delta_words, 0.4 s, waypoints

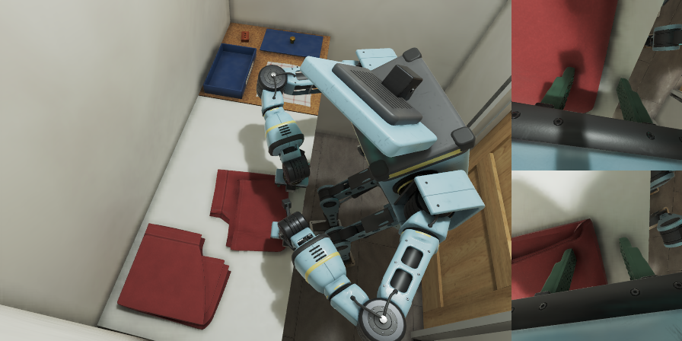R 127 1037 576, -1 96 27, 99 4 -11, 60. L 107 1037 378, -1 97 24, 99 4 -11, 59. Base. Camera 1059, 0 85 52, 100 0 0

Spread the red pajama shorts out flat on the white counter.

R down 2 tipright 1 close 1 L down 2 tipaway 0 close 1 B494500503
